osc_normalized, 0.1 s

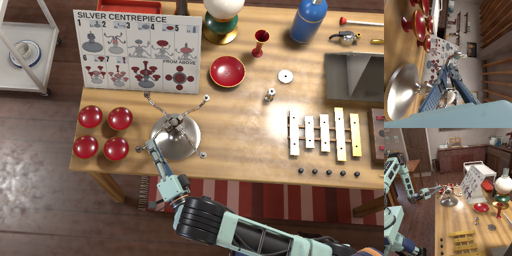R 375 479 140, 86 50 4, -21 30 93, 8. Base. Camera -19 340 1381, 35 1 -94, 5 -100 1

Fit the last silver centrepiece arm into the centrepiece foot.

[0.006, -0.005, -0.012, 0.000, 0.000, 0.000, 0.91, 0.000, 0.000, 0.000]
